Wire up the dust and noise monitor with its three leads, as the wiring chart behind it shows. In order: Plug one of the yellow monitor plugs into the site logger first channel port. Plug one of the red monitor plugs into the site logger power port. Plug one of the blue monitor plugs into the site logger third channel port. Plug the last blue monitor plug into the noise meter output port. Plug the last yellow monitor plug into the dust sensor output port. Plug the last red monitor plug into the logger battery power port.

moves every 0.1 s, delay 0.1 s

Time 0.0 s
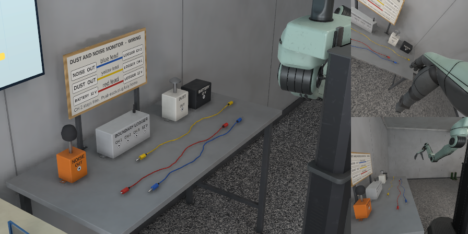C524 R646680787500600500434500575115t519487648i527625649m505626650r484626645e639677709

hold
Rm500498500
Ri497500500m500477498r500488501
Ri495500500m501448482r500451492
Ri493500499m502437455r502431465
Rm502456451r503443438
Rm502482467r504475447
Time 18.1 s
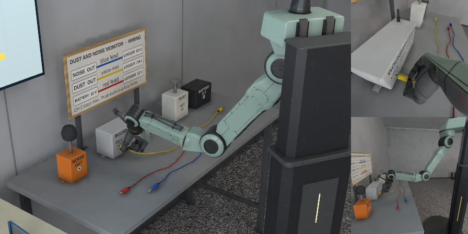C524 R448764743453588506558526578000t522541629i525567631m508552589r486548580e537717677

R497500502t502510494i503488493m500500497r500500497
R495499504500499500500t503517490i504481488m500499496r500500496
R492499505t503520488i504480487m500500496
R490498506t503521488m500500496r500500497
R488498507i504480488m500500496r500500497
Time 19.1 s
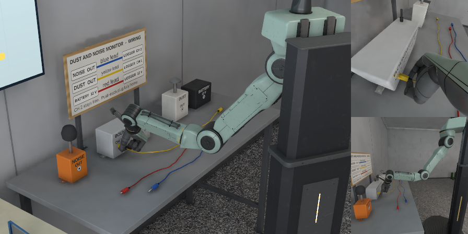C524 R445765745454588505558526577000t521543628i525565630m508552579r486549571e534714679

hold
R492497504
R495497502m500501499r500502499
R498497500
R500498499
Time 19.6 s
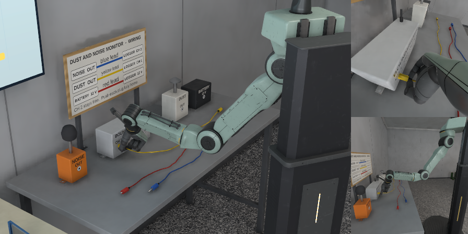C524 R445765745453588506558526577000t521543628i525565630m508553576r486551568e534715678

R501498498
hold
R501498499t503521488i504480487
hold
R501498499500500500500
hold
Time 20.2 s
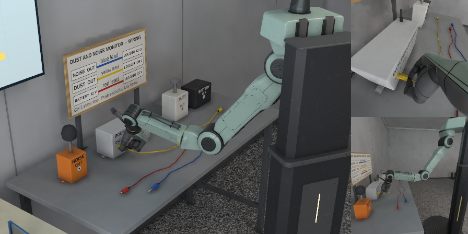C524 R446765745453588505558526578000t523544629i525565631m508554575r486552568e535715678

hold
R500498500t502513493i503487491m500499503r500498502
Rt501499499i500504498m500498508r500497508
Rt500489501i498515500m500500509r500499508
R502497499t500486501i498517500m500500506r500498508
R509491498t499488502i498513501r500499505
R514484497t499496499i499504500m500500505
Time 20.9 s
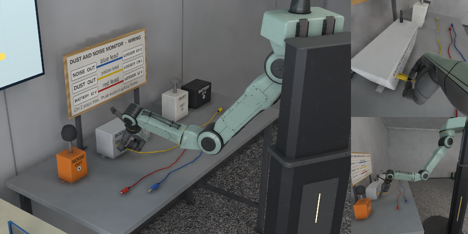C524 R446764744453588505557526578011t523535629i523578630m508553585r486549576e535715678

R515480494500498500500t500500499
R513482490501494500500i500499500
R509488485502489500500
R504493480503484500500
R501495477503482501500
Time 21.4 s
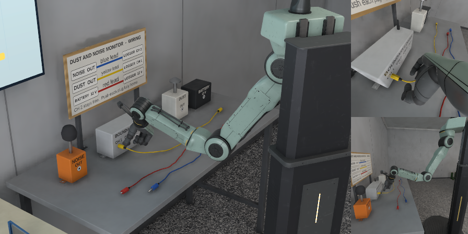C524 R453755740453588502550525583017t522531629i523582630m508553589r486549579e543721674

R501496477503482501500
R502496478503482501500
R502495478503482501500
R502496479503483501500
R502498478503483501500
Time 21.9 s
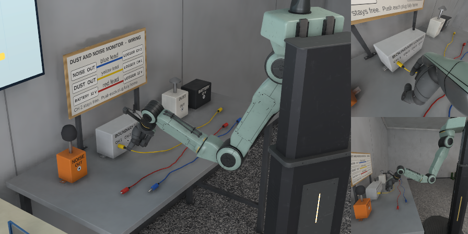C524 R453752727453588492518519597017t522531629i523582630m508553589r486549579e553727668

R502499478503482501500
R502499478503482501500
R502500478502482501500
R501501478502482501500
R501503479503482501500
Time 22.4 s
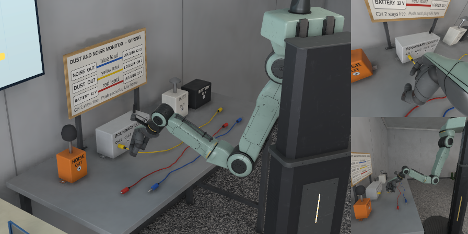C524 R455751714456588481484513598017t522531629i523582630m508553589r486549579e562731664

R502504478503482501500
R501504478503482501500
R501506478503483501500
R501507478502483501500
R502508478502482501500
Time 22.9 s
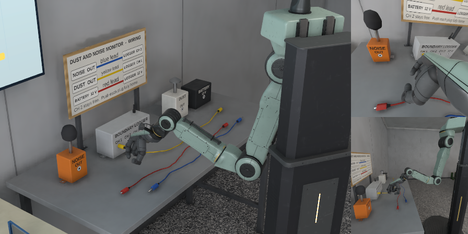C524 R455754701463589473452506587017t522531629i523582630m508553589r486549579e569733661

R502507479503482501500
R502507479503483501500
R501508479502484501500
R500511482502486501500
R501514490501491500500
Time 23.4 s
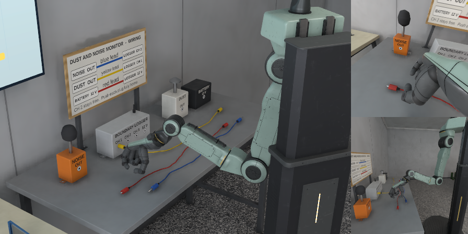C524 R457758689472590468426501567017t522531629i523582630m508553589r486549579e574734659

R501516497
R500511500
R500504500
hold
R500500500
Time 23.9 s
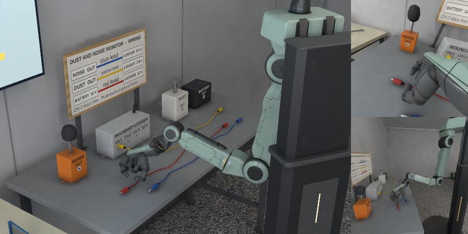C524 R457764686475591466421500561017t522531629i523582630m508553589r486549579e575734658

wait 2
R495506492t500501500i500499500
R489512485t500502499i500498499
R488515484t500501500i500499500
R490515487
R495515493
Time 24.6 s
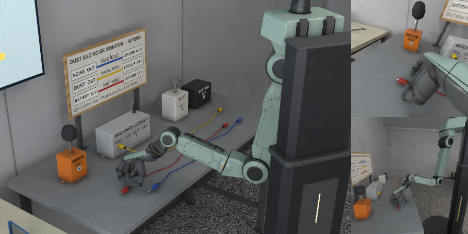C524 R453769681475591466421501561015t523532628i523580630m508553589r486549579e574734657

R499514498t500501500i500499500
R500509499t500504500i501495500
R500504500
Rt500504500i501495500
Ri500495500
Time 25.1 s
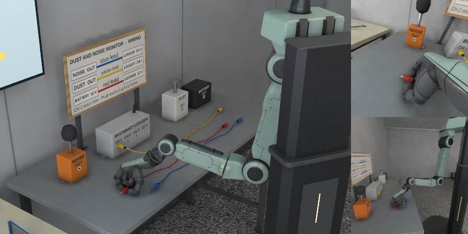C524 R451774679475591466421500561011t523535629i524577630m508553589r486549579e574734657

Ri500495500
Rt499502500i500495500
Rt499503500i500495500
Rt500502499i501497499
Rt501510495i502490494m500500497r500500497
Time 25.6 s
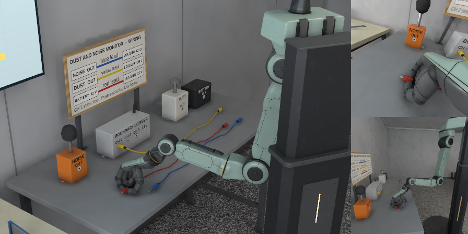C524 R452774679475591466421500561005t523538629i524570631m508553589r486549579e574734657

Rt502517491i504484489m500499496
Rt501512494i502488493m500500496r500500496
Rt501509497i502491496m500500496r500500497
R500498500m500500496r500500497
R500490500m500500496r500501497
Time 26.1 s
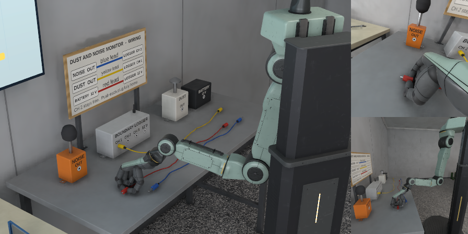C524 R452775679475591466421500561002t523540627i524569630m508553584r486549575e574734657

R501481503500501500500m500500496r500501497
R504480512499506500500
R507484522498511500500m500500497r500501497
R510487531498514500500t501510496i501490495m500501497r500501497
R512488536497517499500t501509497
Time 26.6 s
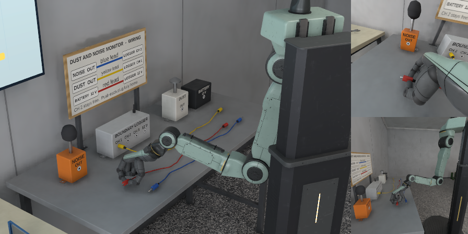C524 R453767684471590467426501568002t523540628i525569630m508553579r486550570e574734657

R513489538497518499500t502510496m500501498r500501498
R512488538497518499500t502512495i503488494
R512489538497518499500t502514494i503486493
R512490538497518499500t502516492i503484491
R512490538497518499500t503518491i502482489
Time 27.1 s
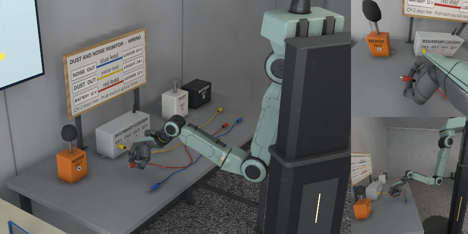C524 R460760705462588473453507588003t523540628i526569630m508554576r486551567e574733660

R512491538497519499500t503520490i503481488
R512494538497519499500
R512496538498518499500
R512497538498518499500
R512498538497518498500
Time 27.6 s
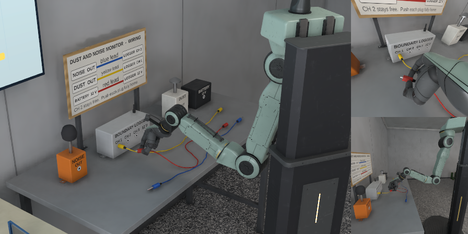C524 R466756727455587482486513598002t523540628i525569630m508554576r486551567e569732665

R512500537497518498500
R511501537497518499500
R512503537497519499500
R512504537498518499500
R511505537498518499500
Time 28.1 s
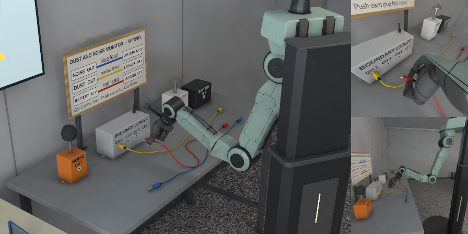C524 R473756748452587492521520596002t523540628i526569630m508554576r486551567e563729673

R511505537497518499500
R511505537497518499500
R511506537497518499500
R505507532498514499500
R499508526499510499500
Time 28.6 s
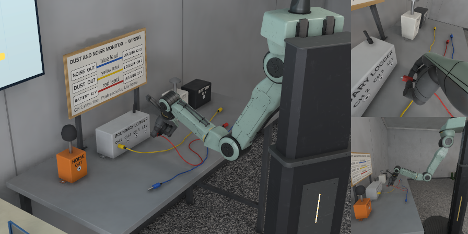C524 R479760769452588503552526581002t523540628i526569630m508554576r486551567e555724683

R492509518500506499500
R489508511
R492505505
R497502502
Rt504518491i503482490
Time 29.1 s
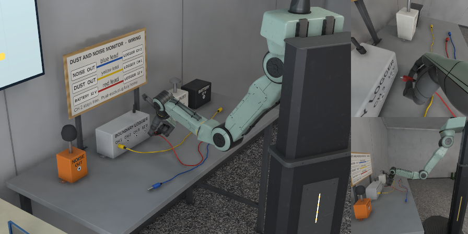C524 R476764779453588507560526575002t523540628i526569630m508554576r486551567e549718690

Rt504514493i502486492m500500499r500501499
Rt503510496i502490495m500501498
Rt502509497i501492496m500500499
Ri500491495
Rm500500501r500500501
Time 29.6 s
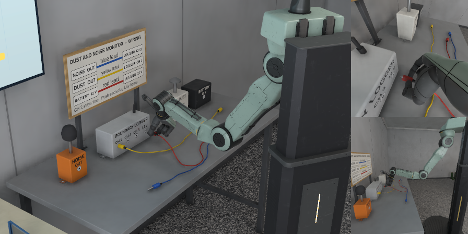C524 R476764779453588507560526575003t524539628i525569631m508555574r486552566e549718690

hold
R499500500
R495500502499500499500
R491500505497501497500
R490500506498501497500
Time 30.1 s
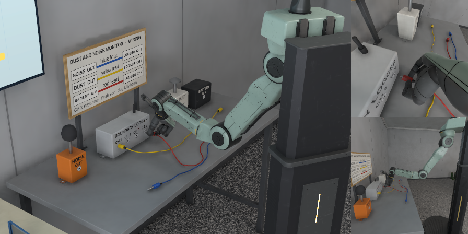C524 R474764780454589506561526575004t524539628i525569631m508555575r486552567e548718691

R493500504499500498500t501510496
R495500503t501509496
R496499504
R496500504
R495500504
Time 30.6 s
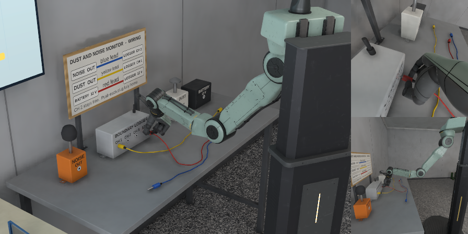C524 R471765782457590505562526574004t524539628i525569630m508555575r486552567e543713695

R496499503
R497499502t502512495i502489494
Rt502514494i502487493m500499501
Rt503516493i503485492
Rt503519491i503483490
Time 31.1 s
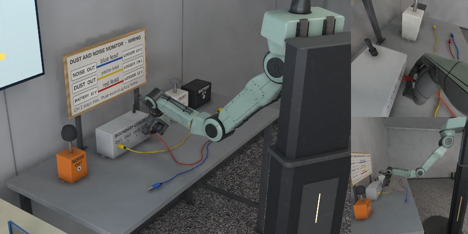C524 R470764783457590505562526574003t523540628i525569630m508554576r486552567e542712696

R498499501500501500500t504520490i503481488
R497498500499502498500i500480488
R497498500499502498500
R497499502499501499500i504481489
R496499503
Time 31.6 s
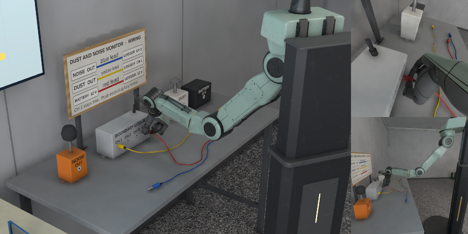C524 R470764783459591505564525572002t523540628i525569630m508554576r486552567e540711697

R495499503
R494500504
R493500504
R493499505
R493500505
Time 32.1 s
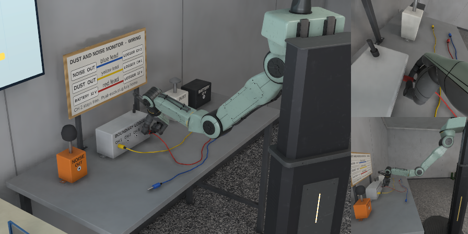C524 R469764783459591505564525572002t522540628i524569630m508554576r486552567e539709698

R494500504
R493499504
hold
Rt503519490
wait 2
R496499502
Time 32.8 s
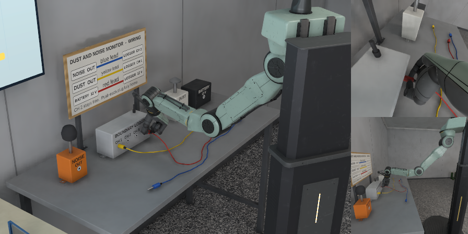C524 R468764784459591505565525572002t521541627i524569630m508554576r486552567e538708698

R499499500
R500499499
R501500499
hold
Rt503518491i504482489
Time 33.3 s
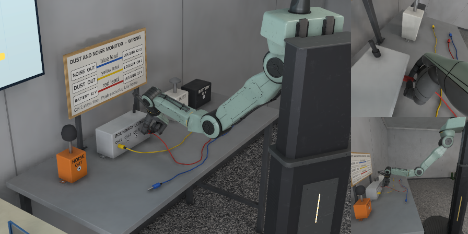C524 R469764784458591505564526572002t522541628i524569630m508554576r486552567e539709698

Rt502514493i503485492m500501499
Rt502510495i502489494r500500499
Rt501506498i501493497
R500500500t500503499i500497499m500499500r499500500
Rt500501500i500499500m500499501r500500501
R499500500t500500499i500500499
R498500500i500500499
Rt500499499i500500499
R500500500t501497500i500502500
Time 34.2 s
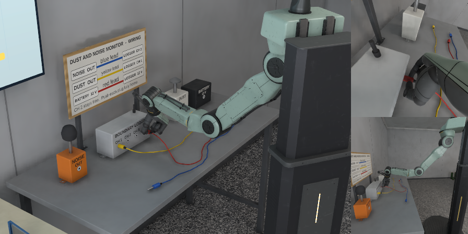C524 R469764784459591505564526572005t521539628i524571630m508554576r486552567e539709698

R501500499t501493501i499508500m500499504r500498503
R502498499t501491502i499512500m500499508r500497507
R507491498t500495501i499508500m500498509r500497508
R514483497t500499500m499500507r500499507
R518480498500499499500i500499500m499500505r500499505
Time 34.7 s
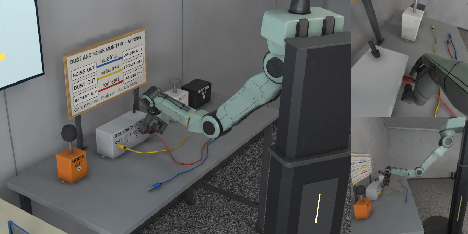C524 R470763783459591505564526572018t522530629i523582630m508552584r486549574e540710697

R520482502501496497500t500501500m500501503
R523488508502492493500m500500502r500500502
R526493514503489490500
R527496516503488489500m500500501
R527496515504487489500
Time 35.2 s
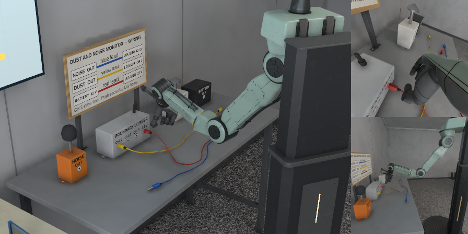C524 R482755786467594503558517580017t522531629i523581630m508552589r486549579e546714697

R527496515504487489500
R527496515504487488500
R527497515504487488500
R527497516504488489500
R527497516503488489500
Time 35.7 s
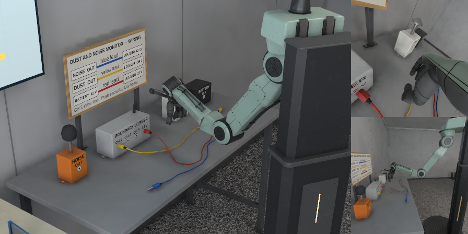C524 R498753794488599504538500593017t522531629i523581630m508552589r486549580e552716698

R527497515504487489500
R528497514504487489500
R528498514504488489500
R527498515504488489500
R527499515504487489500
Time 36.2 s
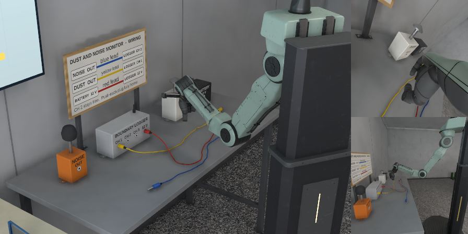C524 R515751803508599511513489599017t522531629i523581630m508552589r486549580e558719698

R528500515504487489500
R528500515504487489500
R528501514504487489500
R528502514504487489500
R527502514504488489500
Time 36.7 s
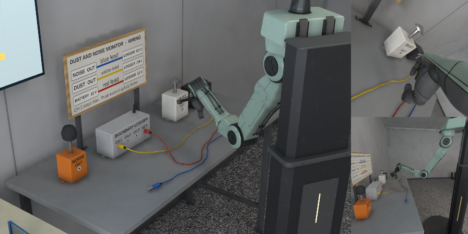C524 R531751812525594521484482597017t522531629i523581630m508552589r486549580e565721697

R528502514504488489500
R528504514504487489500
R529504514504487489500
R529504514504487489500
R528504514504487489500
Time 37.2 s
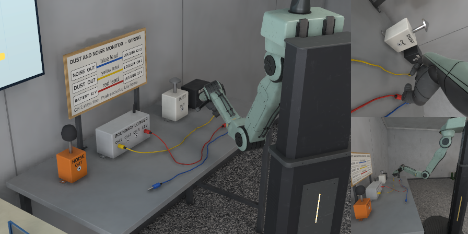C524 R547752820538586536457482588017t522531629i523581630m508552589r486549580e573724696

R528505514504487489500
R529505514504487489500
R529505514504487489500
R529504514504487489500
R529505514503487489500
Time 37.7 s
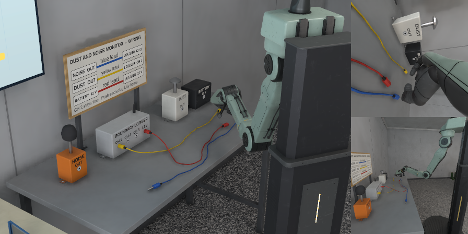C524 R564754829544573552433488573017t522531629i523581630m508552589r486549580e580724696

R528505514503488490500
R526507513504489491500
R523509511503490491500
R513513506501494494500
R504514502
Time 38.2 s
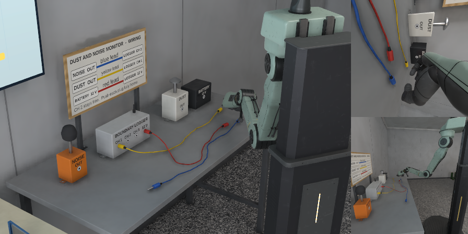C524 R579757837544561566417499556017t522531629i523581630m508552589r486549580e586723699

R500510500
R500504499
hold
hold
hold
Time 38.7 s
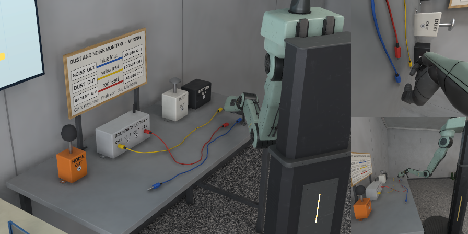C524 R580762837544560566416500555017t522531629i523581630m508552589r486549580e587723699

R501508503
R503516505t500503499i500498499m500500499r500500499
R503519504t500501500i500499500m500501500r500499500
R503518502m500500501
R502515500501500500500m500500501r500500501
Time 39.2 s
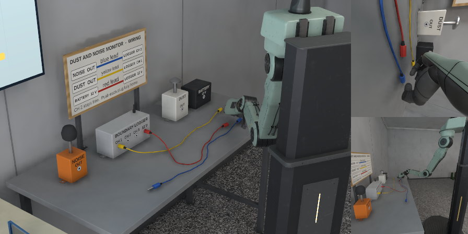C524 R581767839544561566416500555015t522532628i523580630m508552589r486548579e587722701

R500511500t500501500i500499500
R499508500t500504500i500495500
Rt500505500
Ri500495500
Ri500495500
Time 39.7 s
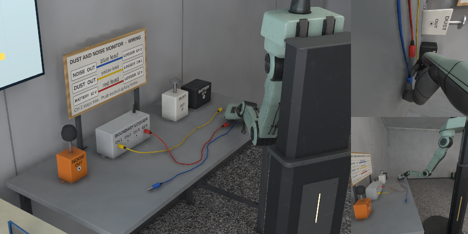C524 R581772839544560567416500555010t522535629i523577630m508552590r486548580e587722702

Rt500501500i500495500
Rt500502500i500495500
R501502499t500503500i500495500
Ri500495500
Rt501505497i501493496m500500498r500500498
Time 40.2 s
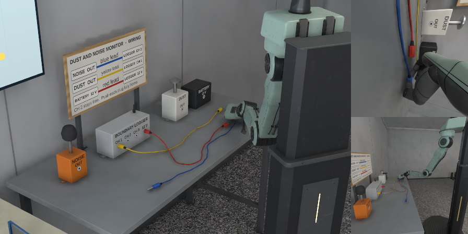C524 R581772839544560567416500555005t522538629i524572631m508552590r486548580e587722702

Rt502513492i503486491m500499496r500500496
Rt503520488i504481487
R501502500t502519490i504482489m500500496r500500496
R500500500t503521490i504480488m500500496r500500497
R499492499m500500496r500500497
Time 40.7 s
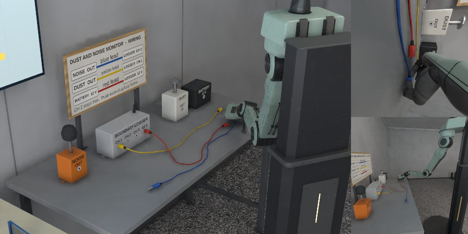C524 R581772839544560567416500555002t522540628i525570630m508552585r486548576e587722702

R497483498500498500500t503519490i504481489m500500496r500501497
R488481491500495499500t502515493i503485492m500500496r500501497
R478485483500491498500t501510495i502489494m500500496r500501497
R468488477501487498500m500500496r500501497
R462490473501485497500t502512494i503487493m500501497r500501497
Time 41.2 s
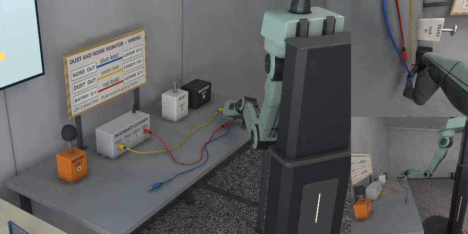C524 R576765835539559570412501548002t522540628i524570631m508552579r486549571e587724697

R460491471500484497500t502514493i503485492r500501498
R459491471500483497500t502516492i503483490m500502499r500502499
R459491471501483497500t502519491i503482489
R459491471501484497500t503521489i503480487
R459492471500484498500
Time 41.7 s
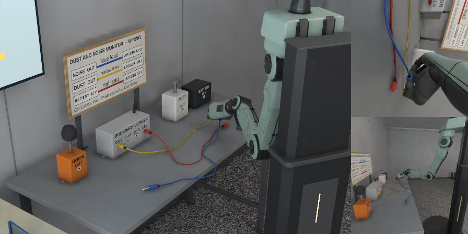C524 R553760820520557580402506520003t522540628i526570631m508554575r486552568e584729686

R459492471500483498500
R459493472500483497500
R459493472500483497500
R459494472501483497500
R459495472501483497500
